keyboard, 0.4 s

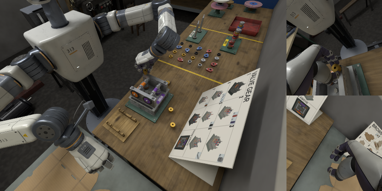R -170 521 112, 0 100 0, 83 0 -56, 24, tips 15 27 124, 23 66 126, 7 67 125, -9 40 66, -21 39 59. L -18 491 528, 0 100 -1, 95 -1 -31, 18, tips 13 -30 124, 24 -61 126, 7 -63 126, -10 -43 56, -22 -42 51. Camera 657, -5 80 60, 100 6 0

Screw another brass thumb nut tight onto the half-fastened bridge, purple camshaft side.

L> d1 e29 z3 thumb 0 13 3 index 1 -10 2 middle 0 -11 3
